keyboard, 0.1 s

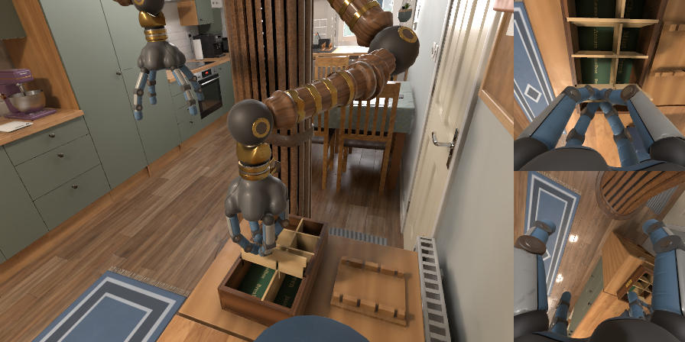R -280 231 878, 0 100 0, 74 0 -67, 195, tips 0 -110 179, 109 0 179, 0 109 179, -109 0 179. L -25 455 483, 0 100 -3, 93 1 36, 4, tips 0 12 177, 10 2 177, -1 -11 177, -12 -1 177. Base. Camera 580, -4 48 88, 100 8 0

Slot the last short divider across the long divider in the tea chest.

L> f8 s1 x4
